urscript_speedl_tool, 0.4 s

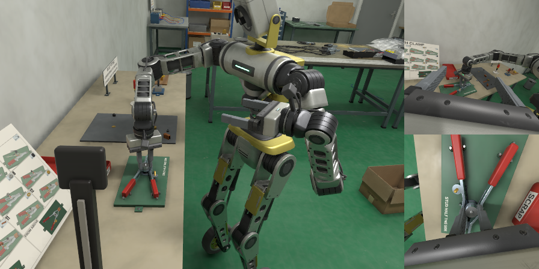R -169 603 855, 0 100 1, -90 0 -43, 25. L 108 301 689, -84 7 53, 53 -2 85, 110. Base. Camera 648, 3 48 88, 100 -6 0

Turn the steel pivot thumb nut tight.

speedl(in_tool([0.000, 0.000, 0.000, 0.00, 0.00, 2.21]), a=5) # right
rq_move(255) # right
speedl(in_tool([0.000, 0.000, 0.000, 0.00, 0.00, 0.00]), a=5) # left
rq_move(0) # left
set_base([0.000, 0.000, 0.000])
